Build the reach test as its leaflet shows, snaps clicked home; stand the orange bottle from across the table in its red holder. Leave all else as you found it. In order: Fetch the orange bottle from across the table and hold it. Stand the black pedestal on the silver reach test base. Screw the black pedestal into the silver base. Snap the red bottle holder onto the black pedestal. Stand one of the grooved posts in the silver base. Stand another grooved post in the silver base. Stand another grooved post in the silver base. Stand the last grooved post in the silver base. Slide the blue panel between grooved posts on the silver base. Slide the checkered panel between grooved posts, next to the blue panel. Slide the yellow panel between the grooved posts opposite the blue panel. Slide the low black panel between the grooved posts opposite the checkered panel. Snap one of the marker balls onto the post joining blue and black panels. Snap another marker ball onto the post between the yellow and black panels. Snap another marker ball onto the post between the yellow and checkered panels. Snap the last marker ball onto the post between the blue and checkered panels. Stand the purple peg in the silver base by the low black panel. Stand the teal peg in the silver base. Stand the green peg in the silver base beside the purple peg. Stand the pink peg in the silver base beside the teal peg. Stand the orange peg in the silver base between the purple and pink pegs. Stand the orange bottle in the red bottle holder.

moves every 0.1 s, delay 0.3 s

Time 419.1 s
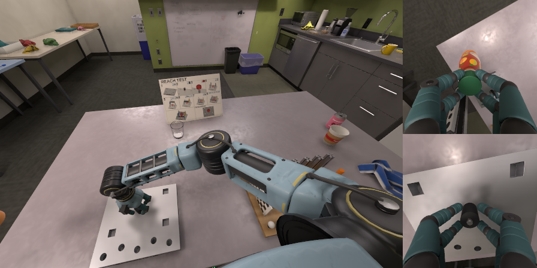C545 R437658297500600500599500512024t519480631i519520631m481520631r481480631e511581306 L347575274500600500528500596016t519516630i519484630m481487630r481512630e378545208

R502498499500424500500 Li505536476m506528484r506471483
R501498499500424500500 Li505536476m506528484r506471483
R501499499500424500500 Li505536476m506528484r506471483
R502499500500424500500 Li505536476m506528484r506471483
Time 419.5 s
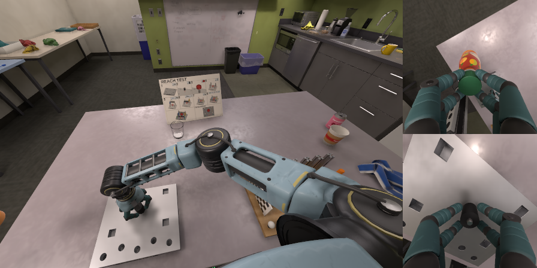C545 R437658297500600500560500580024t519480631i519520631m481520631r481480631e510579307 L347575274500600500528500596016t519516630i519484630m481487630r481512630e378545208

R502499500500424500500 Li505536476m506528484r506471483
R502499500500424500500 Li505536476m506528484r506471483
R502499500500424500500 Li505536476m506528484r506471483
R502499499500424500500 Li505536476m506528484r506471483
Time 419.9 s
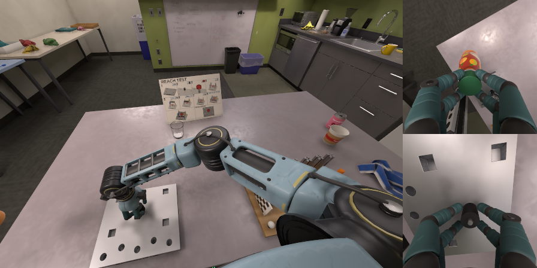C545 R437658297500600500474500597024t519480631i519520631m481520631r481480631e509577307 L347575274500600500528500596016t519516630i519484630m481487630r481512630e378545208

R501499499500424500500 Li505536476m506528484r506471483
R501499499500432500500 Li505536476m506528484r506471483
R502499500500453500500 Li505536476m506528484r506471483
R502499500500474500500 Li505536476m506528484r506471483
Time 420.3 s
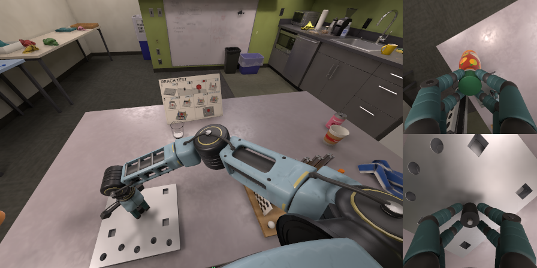C545 R437658297500600500417500556024t519480631i519520631m481520631r481480631e509577307 L347575274500600500528500596016t519516630i519484630m481487630r481512630e378545208

Li505536476m506528484r506471483
Li505536476m506528484r506471483
Li505536476m506528484r506471483
Li505536476m506528484r506471483
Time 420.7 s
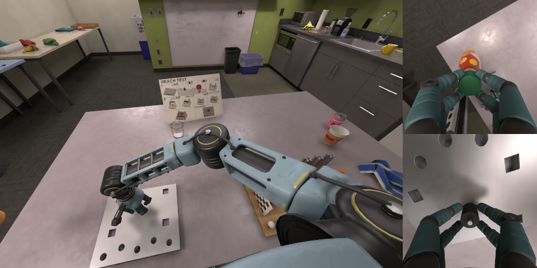C545 R437658297500600500400500509024t519480631i519520631m481520631r481480631e509576307 L347575274500600500528500596016t519516630i519484630m481487630r481512630e378545208

R502499499500501500500t500505500i500495500m500495500r500506500 Li505536476m506528484r506471483
R502499499500502500500 Li505536476m506528484r506471483
R502499499500512500500t500505500i500495500m500495500r500506500 Li505536476m506528484r506471483
R502499499500532500500t500505500i500495500m500495500r500506500 Li505536476m506528484r506471483
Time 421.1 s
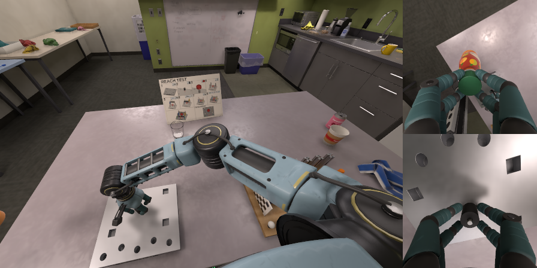C545 R437658297500600500400500508022t519481631i519519631m481519631r481481631e509576307 L347575274500600500528500596016t519516630i519484630m481487630r481512630e378545208

R502499500500552500500t500504500i500495500m500495500r500504500 Li505536476m506528484r506471483
R501499500500566501500t500502499i500496498m500495498r500505498 Li505536476m506528484r506471483
R501500500500572501500t500506497i500490496m500489495r500511495 Li505536476m506528484r506471483
R502500499500575501500t500511494i500484492m500483491r500517491 Li505536476m506528484r506471483
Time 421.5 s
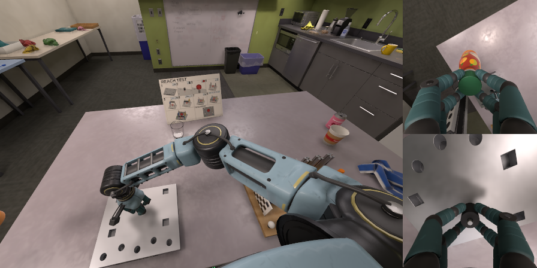C545 R437658297500600500406500533010t519487631i519513631m481514631r481488631e509576307 L347575274500600500528500596016t519516630i519484630m481487630r481512630e378545208

R502499499500576500500t500511495 Li505536476m506528484r506471483
R502499499500576500500m500486493r500516492 Li505536476m506528484r506471483
R502498499500576500500i500486493m500486493 Li505536476m506528484r506471483
R502498499500576501500 Li505536476m506528484r506471483
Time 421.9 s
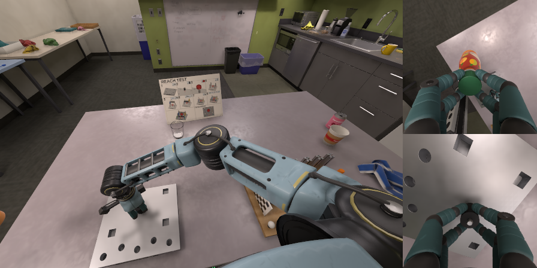C545 R437658297500600500447500585005t519490629i519510630m481510629r481490630e509577307 L347575274500600500528500596016t519516630i519484630m481487630r481512630e378545208

R502498499500576501500 Li505536476m506528484r506471483
R502498499500576500500 Li505536476m506528484r506471483
R502498499500576500500 Li505536476m506528484r506471483
R502498499500576500500 Li505536476m506528484r506471483
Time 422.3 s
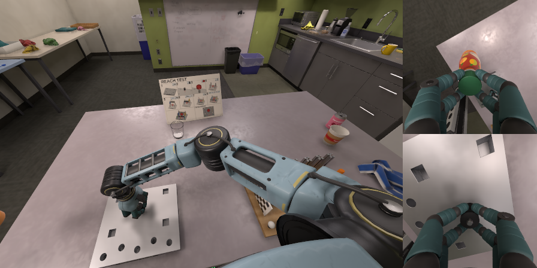C545 R437658297500600500534500594003t519491629i519510629m481510629r481490630e510578307 L347575274500600500528500596016t519516630i519484630m481487630r481512630e378545208

R502498499500576500500 Li505536476m506528484r506471483
R501498499500577500500e502508497 Li505536476m506528484r506471483
R502498499500577500500 Li505536476m506528484r506471483
R502498499500577500500 Li505536476m506528484r506471483
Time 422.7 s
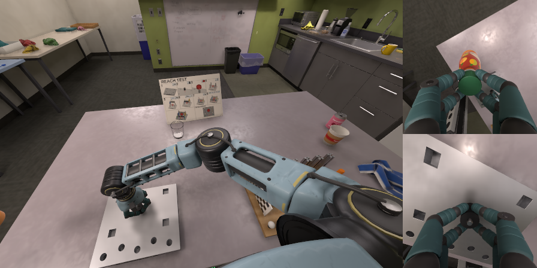C545 R437658297500600500587500549003t519491629i519510629m481510629r481490630e510579307 L347575274500600500528500596016t519516630i519484630m481487630r481512630e378545208

R502498499500576500500 Li505536476m506528484r506471483
R502498500500576500500 Li505536476m506528484r506471483
R502498500500576500500 Li505536476m506528484r506471483
R502498500500576500500 Li505536476m506528484r506471483
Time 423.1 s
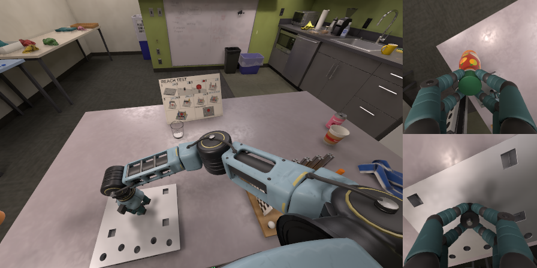C545 R437658297500600500596500471003t519491629i519510629m481510629r481490630e511582306 L347575274500600500528500596016t519516630i519484630m481487630r481512630e378545208

R502498500500576500500 Li505536476m506528484r506471483
R502498499500576500500 Li505536476m506528484r506471483
R502498499500576500500 Li505536476m506528484r506471483
R502498499500576500500 Li505536476m506528484r506471483
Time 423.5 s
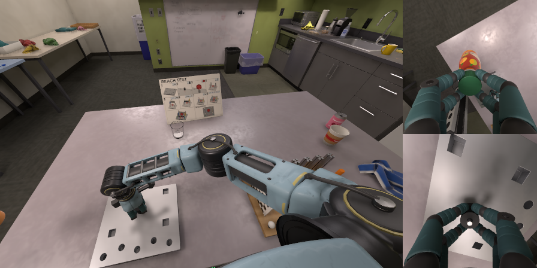C545 R437658297500600500545500411003t519491629i519510629m481510629r481490630e512584306 L347575274500600500528500596016t519516630i519484630m481487630r481512630e378545208

R502498499500576500500 Li505536476m506528484r506471483
R502498499500577500500 Li505536476m506528484r506471483
R502498499500568500500 Li505536476m506528484r506471483
R502498499500547501500 Li505536476m506528484r506471483
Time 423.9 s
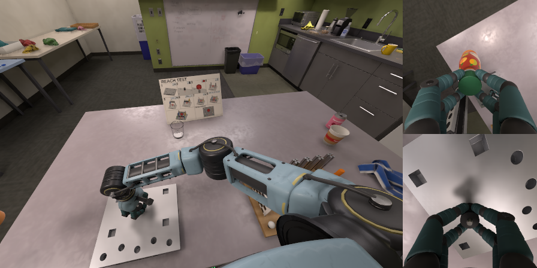C545 R437659297500600500457500409003t519491629i519510629m481510629r481490630e512586305 L347575274500600500528500596016t519516630i519484630m481487630r481512630e378545208

R502498499500526501500 Li505536476m506528484r506471483
Li505536476m506528484r506471483
Rt499504498i500491496m500490496r500511495 Li505536476m506528484r506471483
Rm500491497r500510496 Li505536476m506528484r506471483
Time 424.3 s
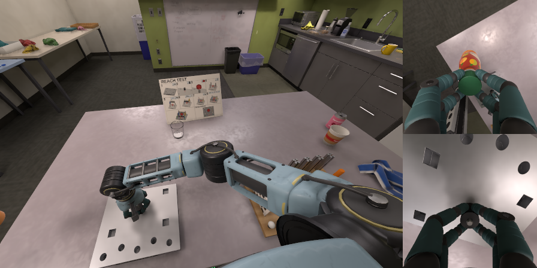C545 R437659297500600500416500446003t519491629i519510629m481510629r481490630e513588304 L347575274500600500528500596016t519516630i519484630m481487630r481512630e378545208

Li505536476m506528484r506471483
Rt499503499i500492497m500492497r500509496 Li505536475m506528483r506471482
R502498499500499500500t499499500i500498499m500498499r500503498 Li505536475m506528483r506471482
R502499499500498500500t499493502i500506501m500506501r500494501 Li505536476m506528484r506471483
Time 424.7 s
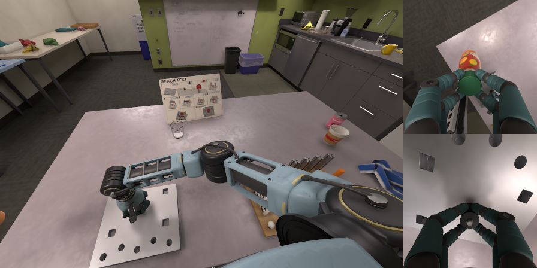C545 R437658297500600500413500451004t519490629i519510629m481511630r481490630e513588304 L347575274500600500528500596016t519516630i519484630m481487630r481512630e378545208

R502499499500497500500t499490502i500509501m500509501r500491501 Li505536476m506528484r506471483
R502499500500489500500t499491501i500510501m500509501r500490501 Li505536476m506528484r506471483
R502499500500469500500i500507501m500506501r500492501 Li505536475m506528483r506471482
R502499500500449500500t500499500i500503500r500497500 Li505536475m506528483r506471482
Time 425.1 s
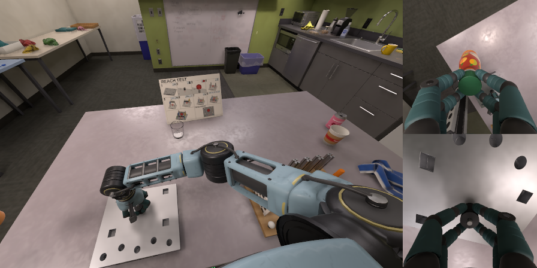C545 R437658297500600500413500450014t519484631i519515630m481515630r481486631e513588304 L347575274500600500528500596016t519516630i519484630m481487630r481512630e378545208

R502499500500434500500m500501500 Li505536476m506528484r506471483
R502499499500428500500r500501500 Li505536476m506528484r506471483
R501499499500425500500i500499500 Li505536476m506528484r506471483
R501499499501424500500 Li505536475m506528483r506471482
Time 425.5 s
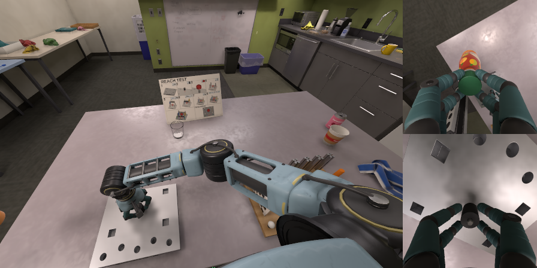C545 R437658297500600500434500425025t518480631i519521631m481520631r481479631e513588305 L347575274500600500528500596016t519516630i519484630m481487630r481512630e378545208

R502499500501424500500 Li505536475m506528483r506471482
R502499500500424500500 Li505536476m506528484r506471483
R502499500500424500500 Li505536476m506528484r506471483
R502499499500424500500 Li505536476m506528484r506471483
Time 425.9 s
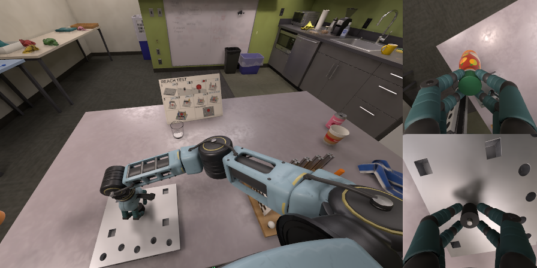C545 R437658297500600500508500400024t518480631i519520631m481520631r481480631e512585305 L347575274500600500528500596016t519516630i519484630m481487630r481512630e378545208

R501499499500424500500 Li505536475m506528483r506471482
R502499499500424500500 Li505536475m506528483r506471482
R502499499500424500500 Li505536476m506528484r506471483
R502499499500423501500 Li505536476m506528484r506471483
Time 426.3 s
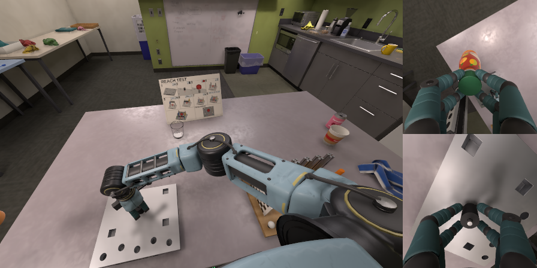C545 R437658297500600500577500436024t518480631i519520631m481520631r481480631e511583306 L347575274500600500528500596016t519516630i519484630m481487630r481512630e378545208

R501498500500423501500 Li505536476m506528484r506471483
R501498500500424501500 Li505536475m506528483r506471482
R502499499500424500500 Li505536475m506528483r506471482
R502499499500424500500 Li505536476m506528484r506471483
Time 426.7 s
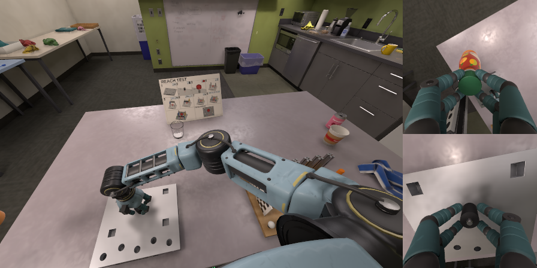C545 R437658297500600500599500512024t518480631i519520631m481520631r481480631e510581306 L347575274500600500528500596016t519516630i519484630m481487630r481512630e378545208

R502499499500424500500 Li505536476m506528484r506471483
R502499499500424500500 Li505536476m506528484r506471483
R502499500500424500500 Li505536475m506528483r506471482
R502499500500424500500 Li505536475m506528483r506471482
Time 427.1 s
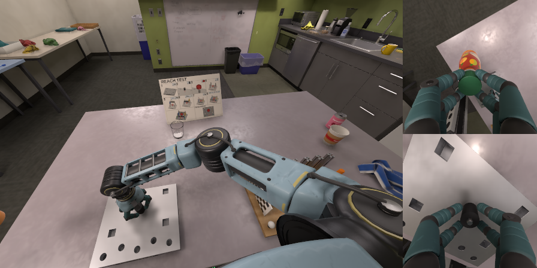C545 R437658297500600500551500586024t518480631i519520631m481520631r481480631e510579307 L347575274500600500528500596016t519516630i519484630m481487630r481512630e378545208

R501499500500424500500 Li505536476m506528484r506471483
R501499500500423500500 Li505536476m506528484r506471483
R502499500500423501500 Li505536476m506528484r506471483
R502499499500424501500 Li505536475m506528483r506471482
